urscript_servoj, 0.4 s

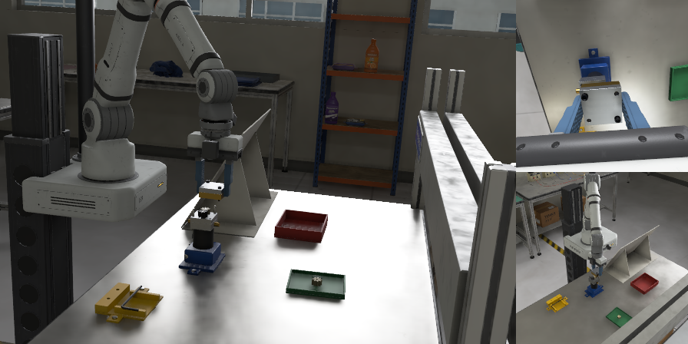R joints 38 20 111 0 48 54, 438 -292 971, 0 -1 -100, 100 -3 0, 50. Torso joints 479. Base. Camera 761 -1538 1349, -17 95 -25, 98 19 5
servoj([0.6558, 0.3542, 1.9430, -0.0052, 0.8368, 0.9446])
rq_move(140)
set_torso([0.479])
set_base([0.000, 0.000, 0.0000])

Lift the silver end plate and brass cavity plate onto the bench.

servoj([0.5135, 0.4755, 1.8502, -0.0015, 0.8101, 1.0838])
rq_move(163)
